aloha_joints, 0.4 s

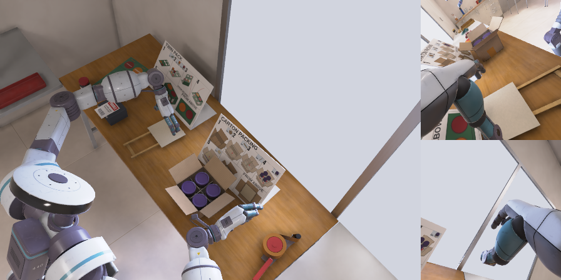R joints 111 80 -94 139 -12 -72 97, 692 -358 360, 80 -19 -57, 56 -13 82, 44, tips 21 14 153, 22 102 155, 9 54 93. L joints 91 53 -61 74 110 -84 -78, 763 359 113, -1 -2 -100, 7 100 -2, 119, tips 20 40 135, 29 -154 134, 5 -145 138. Torso joints 434. Base. Camera 139 -677 1828, 36 40 -84, 78 -62 5
[1.583, 0.920, -1.070, 1.292, 1.920, -1.465, -1.363, 1.00, 0.020, 0.040, 0.135, 0.029, -0.154, 0.134, 0.005, -0.145, 0.138, 1.945, 1.403, -1.637, 2.419, -0.211, -1.265, 1.687, 0.37, 0.021, 0.014, 0.153, 0.022, 0.102, 0.155, 0.009, 0.054, 0.093, 0.434, 0.000, 0.000, 0.000]

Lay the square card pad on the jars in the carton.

[1.572, 0.914, -1.070, 1.280, 1.916, -1.458, -1.375, 1.00, 0.022, 0.040, 0.133, 0.030, -0.155, 0.136, 0.006, -0.155, 0.137, 1.945, 1.402, -1.637, 2.418, -0.211, -1.265, 1.687, 0.37, 0.022, 0.014, 0.153, 0.022, 0.102, 0.155, 0.009, 0.054, 0.093, 0.434, 0.000, 0.000, 0.000]
